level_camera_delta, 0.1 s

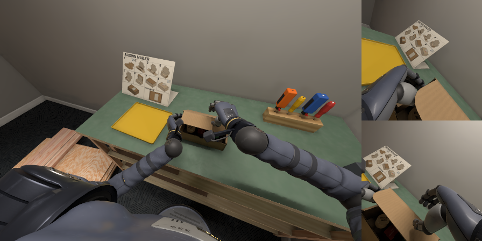R 136 376 356, -11 84 53, -7 -53 84, 40, tips 15 19 124, 21 74 125, 4 74 125, -12 75 122, -27 77 109. L 15 471 438, 61 34 71, 76 0 -65, 1, tips 15 -41 124, 20 -55 125, 4 -57 124, -13 -68 121, -28 -75 109. Base. Head 19 49. Camera 1475, 0 75 66, 100 0 0

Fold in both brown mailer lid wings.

R475507506500497495501t500500499r500500500l500501500 L500501500500500500499t500489496i500513495m500500500r500500500l500500500 B500500500 E500500
